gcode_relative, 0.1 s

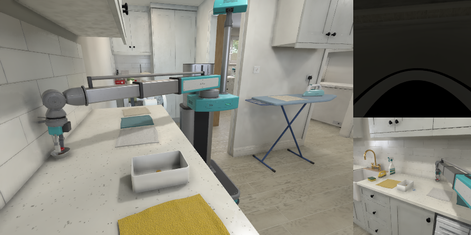R 458 -844 950, 0 -10 -99, -100 1 0, 27. Camera 1131 -535 1260, -92 24 -31, 26 97 -1

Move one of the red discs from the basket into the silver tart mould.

G91 G1 X0.0 Y0.1 Z2.1 A0.0 B0.0 C0.0 S23.1
